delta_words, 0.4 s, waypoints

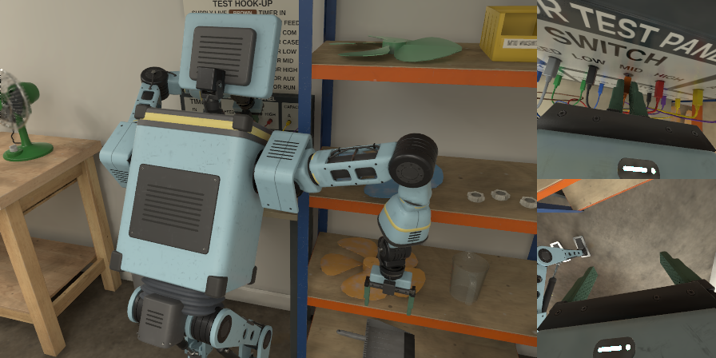R 330 898 963, 1 100 -1, 93 -1 -37, 110. L -72 546 1674, 19 75 63, 96 0 -29, 11. Base. Camera 1611, -1 44 90, 100 3 0

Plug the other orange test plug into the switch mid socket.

R away 1 tipaway 0 L right 3 down 1 away 11 tipaway 0 close 11 B500500500
